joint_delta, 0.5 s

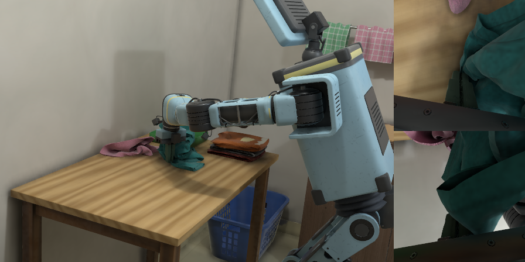R joints 84 39 -81 102 -34 -30 -81, 643 -71 964, 85 53 -1, -53 84 -2, 2. L joints 102 7 -88 58 -102 83 21, 595 41 816, 0 -1 -100, -51 -86 1, 2. Torso joints 416. Base. Camera -240 1806 1461, 37 -89 -26, -91 -40 8

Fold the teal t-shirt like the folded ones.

R510513494503493536495499 L508515500524504513485499 B500500500
